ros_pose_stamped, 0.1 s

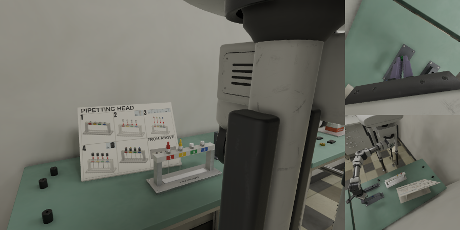R 693 -528 152, 23 -26 -94, -76 -65 -1, 6. Base. Camera 11 322 449, 82 -52 -24, -54 -84 1
pose: {position: {x: 0.6935, y: -0.5284, z: 0.1520}, orientation: {x: 0.894, y: -0.411, z: 0.162, w: 0.070}}
gripper: {position: 0.0064}
base: {forward: 0.0000, left: 0.0000, turn_left: 0.000}

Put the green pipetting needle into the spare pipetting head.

pose: {position: {x: 0.6935, y: -0.5284, z: 0.1530}, orientation: {x: 0.894, y: -0.411, z: 0.162, w: 0.070}}
gripper: {position: 0.0000}
